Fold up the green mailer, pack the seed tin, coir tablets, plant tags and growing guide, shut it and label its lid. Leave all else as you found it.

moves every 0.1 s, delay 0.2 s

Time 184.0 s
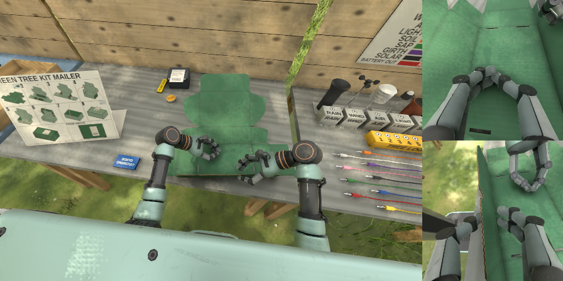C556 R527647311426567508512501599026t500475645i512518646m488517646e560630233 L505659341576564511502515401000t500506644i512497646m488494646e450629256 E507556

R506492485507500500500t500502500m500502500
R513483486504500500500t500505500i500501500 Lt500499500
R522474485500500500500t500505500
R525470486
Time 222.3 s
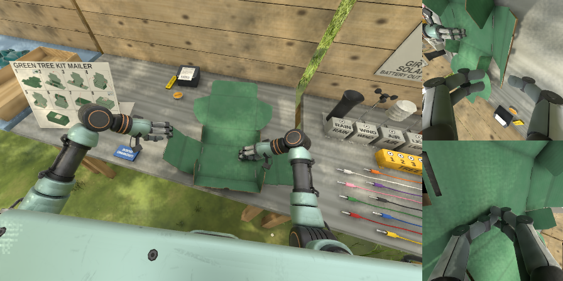C556 R533662334430570512430429509000t500501642i512504647m488504647e563627249 L455628341564573524423563512033t500531632i512481630m488481630e389611259 E507556

Lt500494500
Lt500495500
Lt500498499i500502499m500502499
L501500500t500493496i500506497m500506497
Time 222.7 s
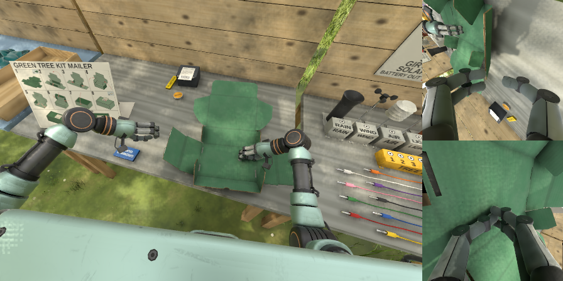C556 R533662334430570512430429509000t500501642i512504647m488504647e563627249 L446630342567570525427567511024t500523630i512482631m488482631e374595256 E507556

Lt500498499i500501499m500501499
R497509498 L499500500t500499501i500498501m500498501 B500499500
R494509498 L496499500 B500496500
R490509498 L492500500 B501492500
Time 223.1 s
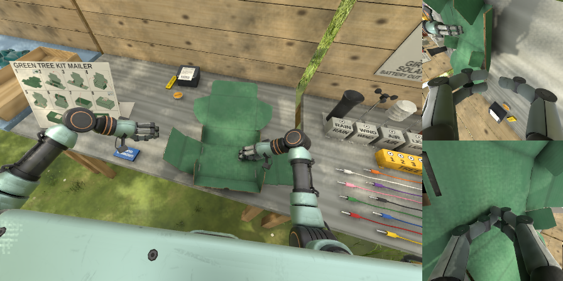C556 R533662334430570512430429509000t500501642i512504647m488504647e563627249 L446630342567570525426567511016t500518628i512485629m488485629e374596256 E507556

R487509498 L490500500 B501489499
R486509498 L490500501 B501488499
R487509498 L490499501 B501489499
R491509498 L493499500 B501492500
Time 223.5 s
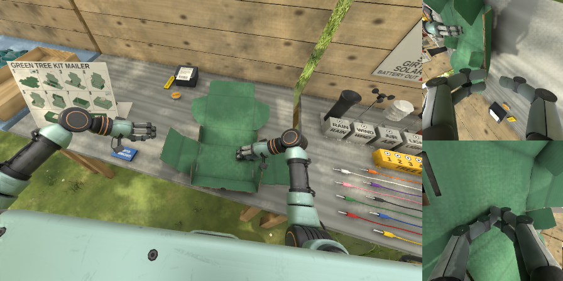C556 R530662335430570512430429509000t500501642i512504647m488504647e560627249 L442630342567570525426567511019t500519629i512482631m488482630e371591256 E507556

R495509498 L496500500 B500496500
hold
hold
hold
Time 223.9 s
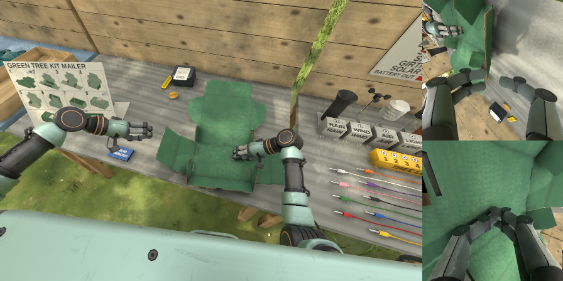C556 R527662335430570512430429509000t500501642i512504647m488504647e557627250 L440630342567570525426567511019t500519629i512482631m488482630e368586256 E507556

R499509497
L501499500
hold
hold
R501502500500500500500 L520495483492495495500t500502500i500498500m500498500
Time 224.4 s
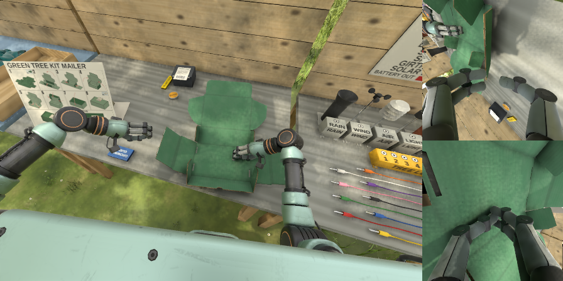C556 R527662335430570512430429509000t500501642i512504647m488504647e557627249 L440630342567570525426567511019t500519629i512482631m488482630e368586256 E507556

R501504500 L539490467483490491500t500504500i500496500m500496500
R500506500 L548489457479488489500i500496500
R501508498 L545492456479488489500
L542502455480489488500
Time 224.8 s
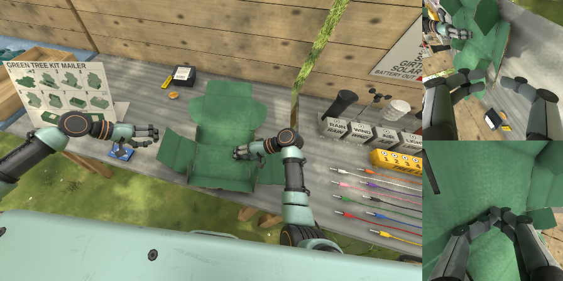C556 R527661335430571512430429509000t500500642i512504647m488504647e557627249 L449627333570568520432573494024t500521629i512480631m488480630e368585254 E507556

L539511457482490489500
L537520461483489490500
L536525464484488491500
L535525468485486492500
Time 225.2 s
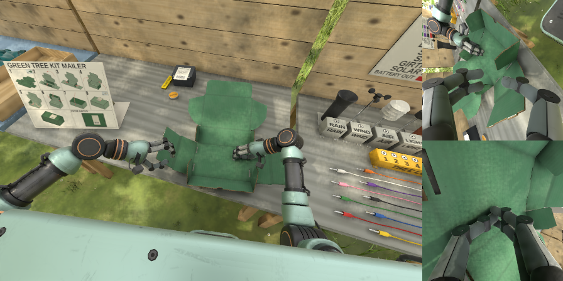C556 R527662335430570512430429509000t500501642i512504647m488504647e557627250 L466629315578561514446576463027t500523629i512478631m488478630e371592246 E507556

L533522470485485493500
L532519472483484494500
L529516476482483495500
L527515479481482496500
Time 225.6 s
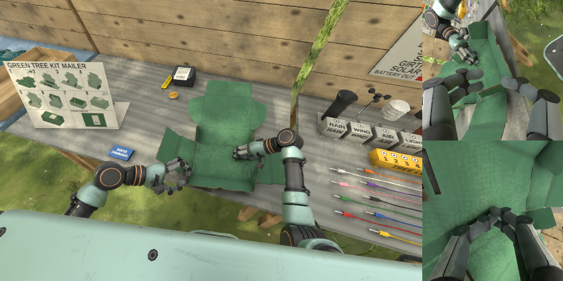C556 R527662335430570513430429509000t500501642i512504647m488504647e557627250 L479639302581556518465570438027t500523629i512478631m488478630e394613224 E507556

L524515488485485497500
L522517499489489498500
L518518510494495499500
L515518516t500496500i500503500m500502500
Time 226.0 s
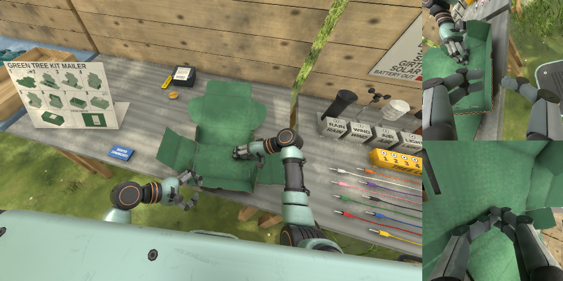C556 R527662336430570513430429508000t500501642i512504647m488504647e557627250 L489645295579557523485555418027t500523629i512478631m488478630e426618204 E507556

L510516517t500494500i500505500m500505500
L506514515i500505500
L503509510i500505500m500505500
L501504505t500498500i500505500m500505500
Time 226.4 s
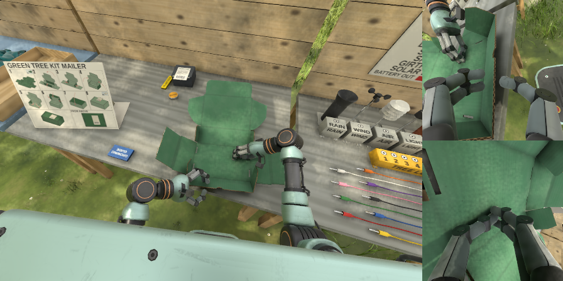C556 R527662335430570513430429509000t500501642i512505647m488504647e557627250 L495653300579557523488552415020t500518629i512481631m488481630e442621207 E507556

Lt500498500i500505500m500505500
Lt500497500i500505500m500505500
Lt500497500i500505500m500505500
Lt500496500i500505500m500505500
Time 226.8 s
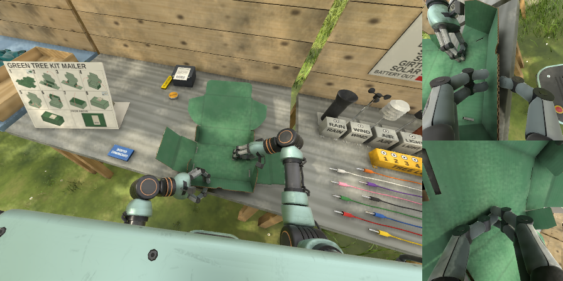C556 R527662335430570513430429509000t500501642i512505647m488504647e557627250 L496655302579557523488552415011t500516629i512487631m488487630e442622210 E507556

Lt500496500i500505500m500505500
Lt500496500i500505500m500501500
Lt500497498i500503498m500503498
Lt500492494i500505496m500508495
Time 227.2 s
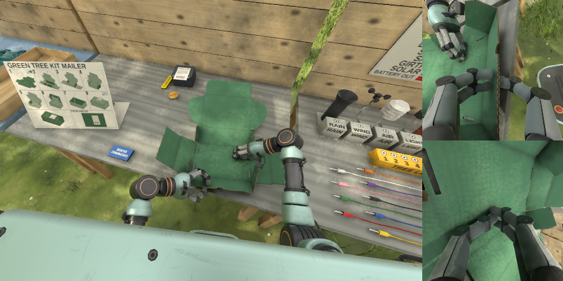C556 R527662335430570513430429509000t500501642i512505647m488504647e557627250 L495654302579557524488552415003t500512630i512493631m488491631e442622210 E507556

Lt500488490i500509493m500513492
Lm500513492
Lt500487491i500510494m500515492
L500501500498500501500t500487492
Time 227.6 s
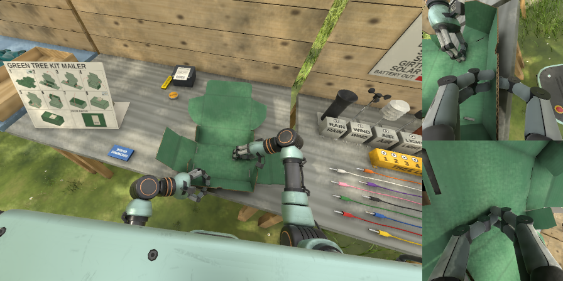C556 R527662335430570513430429509000t500501642i512505647m488504647e557627250 L496654303579557524488552416000t500510628i512495629m488491630e443622210 E507556

L500500503494500501500
L501499506489500502500
L501498509486500502500
L502499510485500502500
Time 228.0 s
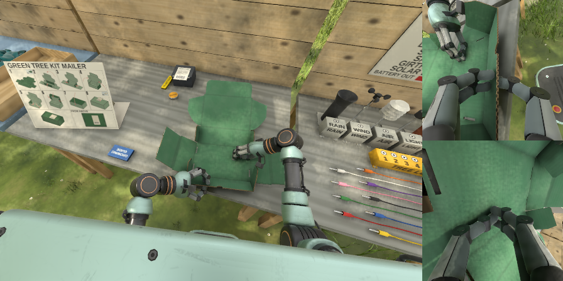C556 R527662336430570513430429508000t500501642i512505647m488504647e557627250 L496654303578558521488548413000t500510629i512495629m488491631e443623211 E507556

R500508498 L502499513486500502500
R500508498 L502500513486500502500
R502506497 L502501512485500502500
R504503497 L502502511485500502500
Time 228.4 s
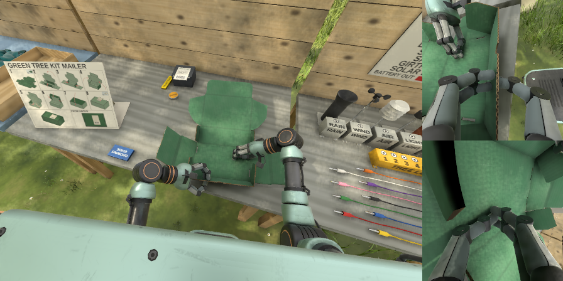C556 R527662336430570512430429509000t500501642i512505647m488504647e557627251 L496652307577563510486532406000t500510628i512495629m488492630e444627222 E507556

R509497496 L502502511485500502500
R514489495499501501500t500496503i500498499m500498499 L502503511485500503500
R520481494501502501500t500498502i500498499 L502502510485500503500
R525474494503503501500t500499501m500499499 L501503509486500502500
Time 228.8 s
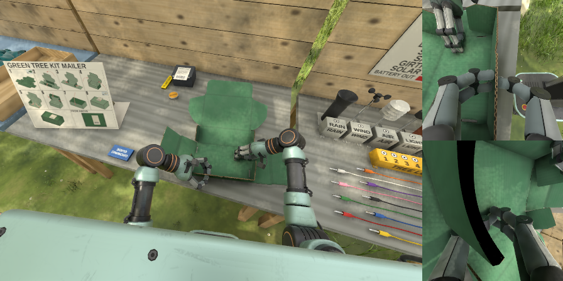C556 R529661334430570512430429509000t500498643i512503647m488503647e558627249 L497650310575566498486513402000t500510628i512495629m488494630e445629233 E507556

R530471494505505500500t500498501i500499499m500499499 L501504506490500501500
R532471494505507500500 L501507503494500501500
R528479496500509502500t500499501i500498499m500498499 L500509501
R522489500492511505500t500501500i500497498m500497498 L500511499
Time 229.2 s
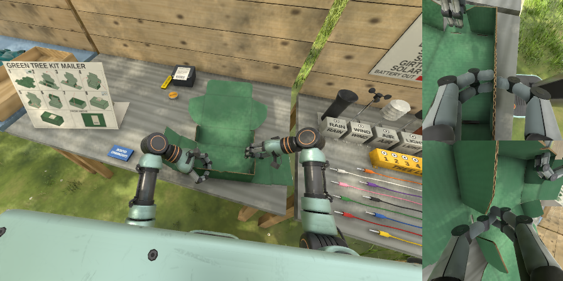C556 R540650332431569520431428510000t500498644i512504647m488504647e568627244 L497650313574566487486497401000t500510628i512495629m488495630e445630243 E507556

R514500506483512507500t500498501i500499499m500499499 L500512499m500510494
R510507509477513509500t500497501
R507510509474514510500
R506509507473514510500
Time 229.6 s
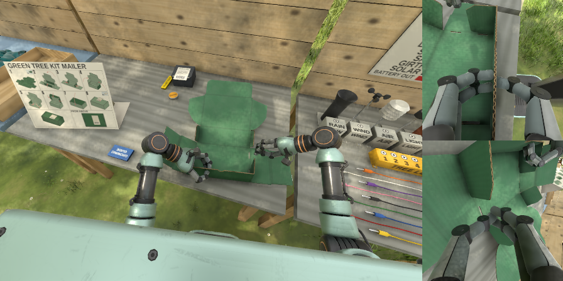C556 R548647333429567521440427531000t500498644i512504647m488504647e579625243 L497651314574566487485496401000t500510628i512495629m488495629e444630245 E507556

R506506507472514510500
R506505507472513509500
R506503507472513509500
R506501506472513509500
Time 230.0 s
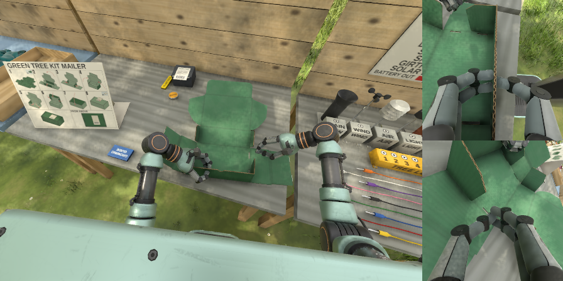C556 R551650335422562510460438568000t500498644i512504647m488504647e581623251 L497651314574566487486496401000t500510628i512495629m488495629e445630245 E507556

R506500506472512508500
R506498506471512508500t500497500m500500499
R505496505472511508500
R505495505472511508500t500498500m500499499
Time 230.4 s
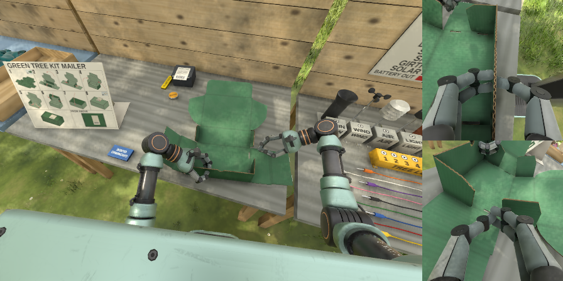C556 R553650338415553501481468593000t500498644i512504647m488504647e583619259 L497651314574566487486496401000t500510628i512495629m488495629e445630245 E507556

R505494505471510508500m500499500
R505493505471509508500
R505491504471509507500
R505491504473508507500
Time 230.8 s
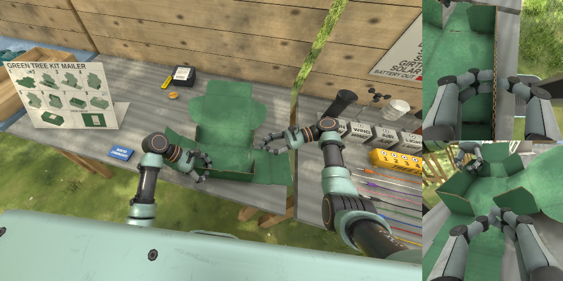C556 R555648339409541495498507600000t500497643i512504646m488504646e584614266 L497651314574566487486496401000t500510628i512495629m488495629e445630245 E507556

R503493502482505505500
Rt500498501
Rm500500499
hold
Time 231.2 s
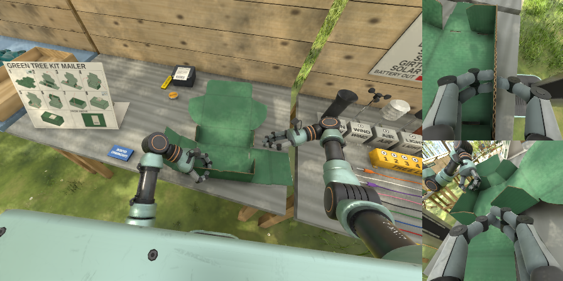C556 R557645340405530493505537593000t500497643i512504646m488503646e585610272 L497651314574566487485496401000t500510628i512495629m488495629e445630245 E507556

Rt500497501i500501500m500501500
Rt500487505i500515505m500515505
Rt500450508i500539507m500542507
Rt500424497i500573497m500574497
Rt500421480i500577483m500580480
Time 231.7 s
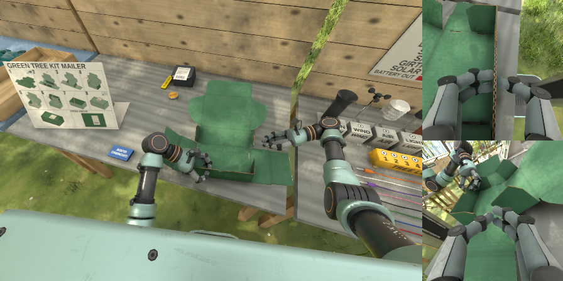C556 R557645340405530493505537593007t500488646i512512649m488512649e585610272 L497651314574566487486496401000t500510628i512495629m488495629e445630245 E507556

Ri500559476m500553480
Rt500474482m500525485
Rt500489491i500513490m500510492
Rt500495495i500505495m500507494
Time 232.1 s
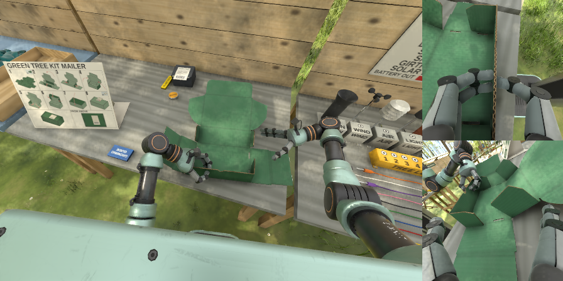C556 R557645340405530493505537593126t500404632i512594636m488594636e585610272 L497651314574566487486496401000t500510628i512495629m488495629e445630245 E507556

Ri500503497
R496502501500501501500t500499498i500501498
R485509504500502504500t500501500
R474516507501503508500t500501500m500500499 Lt500489493i500509495m500509495
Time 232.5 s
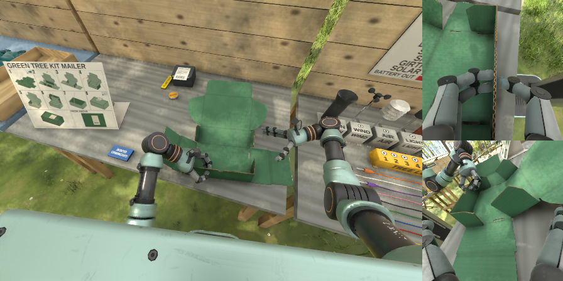C556 R557645340405530493505537593126t500397626i512603629m488602630e585610272 L497651314574566487486496401000t500510628i512495629m488495629e445630245 E507556

R469515507501503508500 Lm500508495
R471510504501502506500 Li500509496
R476506499502501504500 Lt500489494m500508496
R482504492504500503500 Li500508496
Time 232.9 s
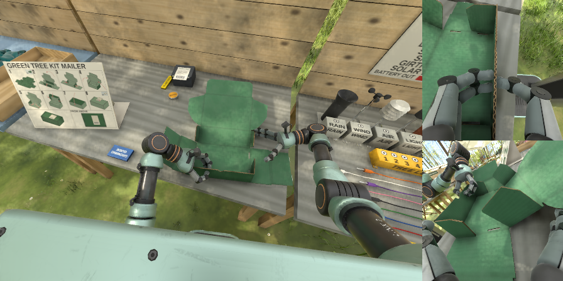C556 R547650343402521497505536593126t500398626i512602629m488602629e581610274 L497651314573566487486496401000t500510628i512495628m488495629e445630245 E507556

R490504484506499502500
R496505477507498501500
R499506473508497501500
R499506473508496501500
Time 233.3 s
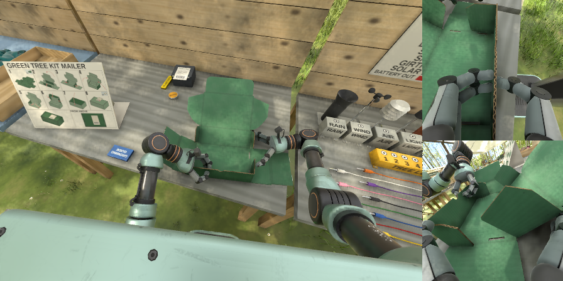C556 R541652339402517497503531595126t500398626i512602629m488602629e577614270 L497652314573567487486496401000t500510628i512495629m488495629e445630244 E507556

R498505475508498502500
R496504479507501501500
R493504487505505499500
R490503494504508499500t500505505m500494504
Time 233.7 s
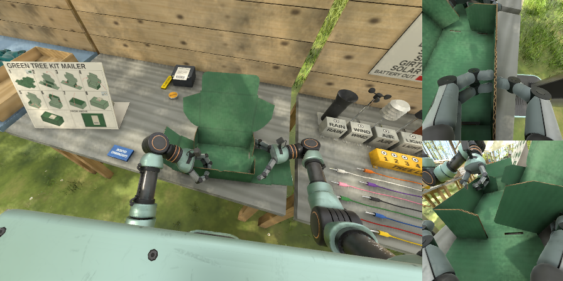C556 R540655329401516497500519598126t500398626i512602629m488602629e577620259 L497652314573567486485496401000t500510628i512495629m488495629e445630244 E507556

R490502498502509499500t500512510m500487508
R491501499501508499500t500512510m500487508
R495500499500505499500t500513510m500502499
R497500499t500503502i500497503m500498502 L500506499501500500500
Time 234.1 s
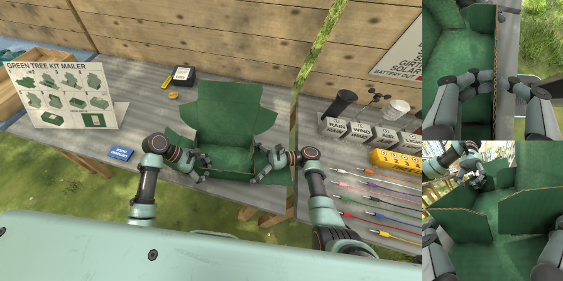C556 R537656327402519509511514598126t500406632i512602629m488597632e576625248 L497652314573567486485496401000t500510628i512495629m488495629e445630245 E507556

Rm500495504
R499500502t500500499i500496503m500491506 L500506499501500500500
Rt500503502i500494504m500490507
R500500501i500496502m500492505 L500505498501499500500
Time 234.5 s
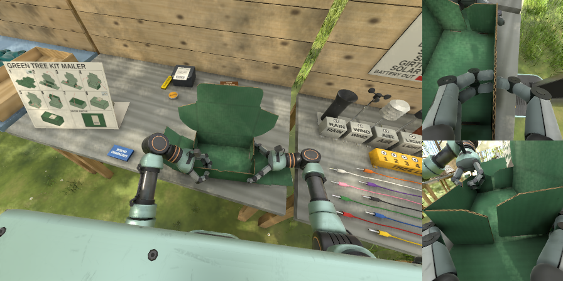C556 R537656327403519511514514598126t500407634i512602629m488599631e576626246 L497652314573567487485497401000t500510628i512495629m488495629e445630244 E507556

L500505498502499500500
R501499500t500505503i500501500
hold
hold
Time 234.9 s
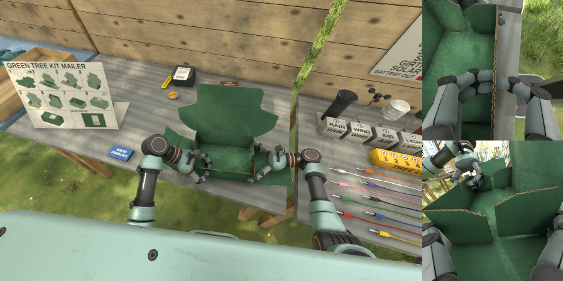C556 R537656327403519512514514598126t500406633i512598632m488596633e576625245 L497652314574567490486500401000t500510628i512495629m488495629e445630243 E507556

Ri500496503
Rt500506504i500495503m500493504
hold
hold
Rt500508505i500499501m500493505
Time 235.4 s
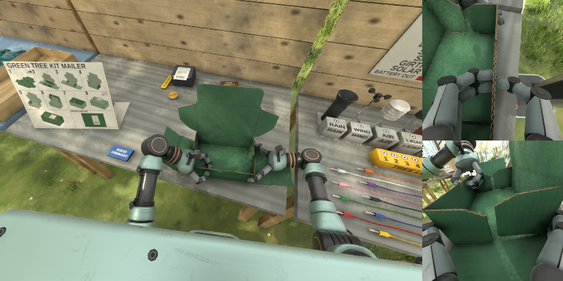C556 R537656327403519512514514598126t500407633i512598632m488595633e576625245 L497652313574567490486500401000t500510628i512494629m488495629e445630243 E507556

R500500500
Rt500511506i500498502m500491506 Lt500493496i500506497m500505497
L500504498t500498499i500502499m500502499
Rt500511507i500496503m500489507 L500503498t500501500i500499500m500499500
L500502498t500503500i500498500m500498500
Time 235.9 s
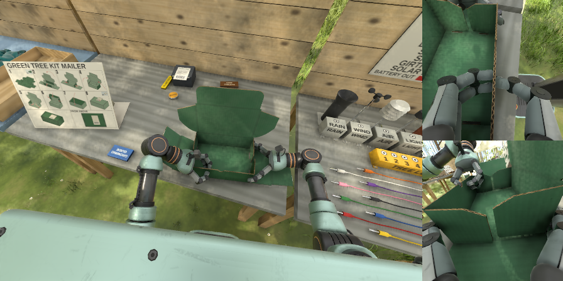C556 R537656327403519512514514598126t500408634i512597633m488595633e576625246 L497652314574567490486500401000t500510628i512494629m488495629e445630243 E507556

Rt500512507i500497502m500488507 L500500499t500504500i500497500m500497500
L500497499t500505500i500495500m500495500
Rt500514507i500497501m500487507 L499494499t500511502i500486501m500485501
Rt500515508i500497502m500486508 L494488499501500500500t500509501m500487501
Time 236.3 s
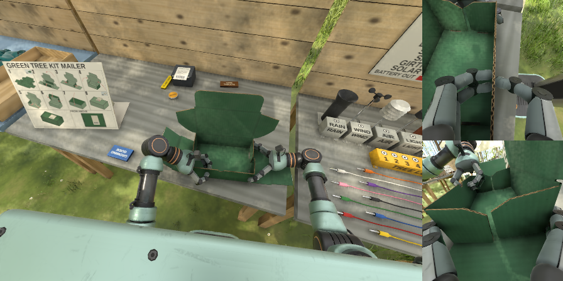C556 R537656327402519511514514598126t500409635i512594635m488594634e576625245 L497652313573567489486499401003t500513627i512492629m488492629e445630242 E507556

Rt500515508i500496502m500484508 L486480499502501500500t500506502m500491501
L478471499503501500500t500502501
Rt500511506i500497502m500488507 L472467502505502500500t500497501i500503501m500503501
Rt500503502i500500501m500497503 L466473509510508500500t500496500
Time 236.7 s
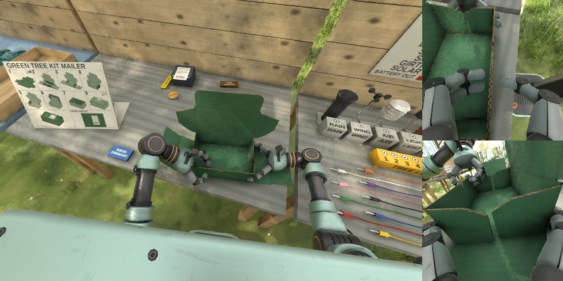C556 R537656327402519511514514598126t500410635i512594634m488594634e576625245 L495648313573567490486501401026t500522629i512479630m488479630e442630243 E507556

Rt500499499i500502499m500501499 L462483517516515501500
Rt500498498i500502499m500502499 L457487524521520501500
L453486528524522502500
L452484529525521502500
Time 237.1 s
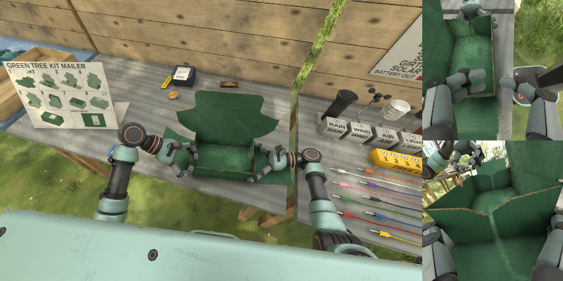C556 R537656327403519511514514598126t500409635i512596634m488596633e576625245 L482637317572569492475515404021t500519630i512482631m488482631e421628251 E507556

L453482528526520501500
L460485523525518499500
Rm500499501 L467490519525517498500
Rt500502502i500498502 L474498516526516497500
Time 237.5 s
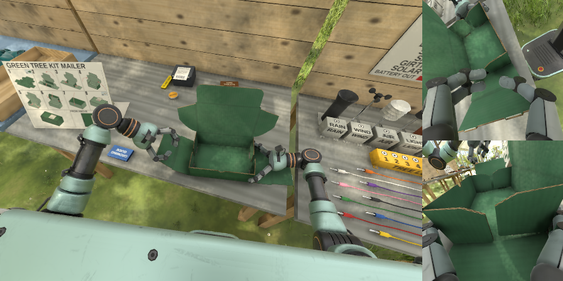C556 R537656327403519512514514598126t500406632i512598632m488598631e577625245 L462631329569572495448544427020t500519630i512482631m488482631e397616262 E507556

Ri500497502 L478506513528515497500
Rt500503502 L481514509529514498500
L482520508531513499500
Rt500503502i500497502m500498501 L480523507532512501500
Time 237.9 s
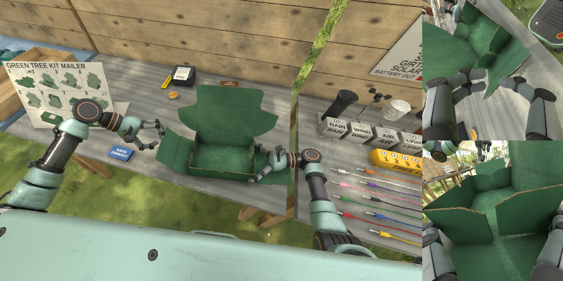C556 R537656327403519512514514598126t500406633i512599632m488598632e577625245 L451630337572569505438568461020t500519630i512482631m488482631e383605260 E507556

Rt500503502i500497503m500498502 L480521506529510503500
Ri500496503 L487512503518506503500
hold
hold
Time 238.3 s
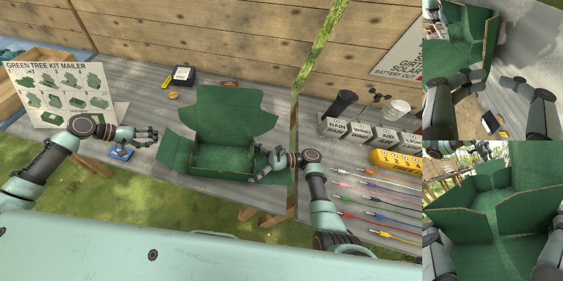C556 R538656327403519511514514598126t500407633i512598632m488598632e577625245 L443638341574564521435575503020t500519630i512482631m488482631e376599253 E507556

Rt500503502m500498501 L501499499
hold
hold
R501499498 L501498498
R501498497t500503502 L501498497
